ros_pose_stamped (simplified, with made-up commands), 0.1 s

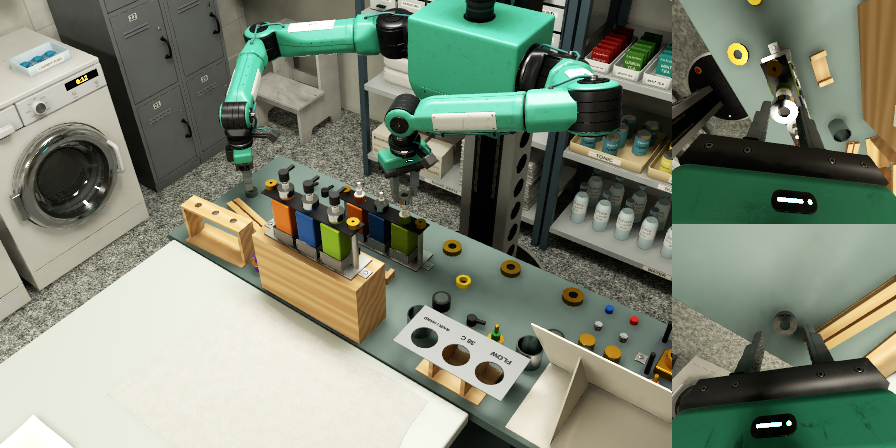R 576 -400 50, 0 0 -100, 68 74 0, 52. L 532 102 197, 0 0 -100, 87 -50 0, 35. Base. Camera 1535 810 1162, -56 -52 -65, -64 77 -7
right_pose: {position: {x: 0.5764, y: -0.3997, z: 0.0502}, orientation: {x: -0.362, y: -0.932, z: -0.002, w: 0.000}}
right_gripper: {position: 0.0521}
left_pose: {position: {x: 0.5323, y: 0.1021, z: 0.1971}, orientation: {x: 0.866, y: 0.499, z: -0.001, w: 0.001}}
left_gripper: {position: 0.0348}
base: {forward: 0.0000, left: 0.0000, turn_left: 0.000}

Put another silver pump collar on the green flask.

right_pose: {position: {x: 0.5765, y: -0.3998, z: 0.0501}, orientation: {x: -0.362, y: -0.932, z: -0.002, w: 0.000}}
left_pose: {position: {x: 0.5314, y: 0.1010, z: 0.1924}, orientation: {x: 0.866, y: 0.499, z: -0.001, w: 0.001}}
left_gripper: {position: 0.0289}
